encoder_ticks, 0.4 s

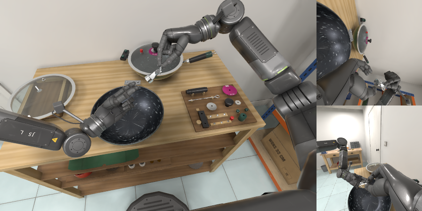R joints 61 39 -42 88 120 -76 -7, 444 -93 335, -48 54 -69, 54 80 26, 0, tips 16 43 124, 19 53 125, 6 45 63, -10 43 56, -22 41 51. L joints 96 34 -143 121 -64 -63 -78, 418 8 270, 17 -85 49, -83 14 53, 42, tips 15 -18 124, 24 -75 125, 7 -75 125, -10 -40 66, -21 -39 60. Torso joints 383. Base. Head -10 52. Camera 67 -13 628, 60 -11 -79, -17 -98 0
2746,2497,1571,3045,3408,1178,1972,0,16,43,124,19,53,125,6,45,63,-10,43,56,-22,41,51,3141,2430,423,3420,1325,1335,1158,42,15,-18,124,24,-75,125,7,-75,125,-10,-40,66,-21,-39,60,383,0,0,2048,1935,2640

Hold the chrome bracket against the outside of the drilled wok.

2744,2497,1571,3045,3409,1178,1970,0,19,55,120,19,40,119,6,45,63,-10,43,56,-22,41,52,3002,2414,556,3380,1326,1267,991,42,15,-18,124,24,-75,125,7,-76,125,-11,-40,66,-21,-39,59,385,0,0,2048,1935,2640
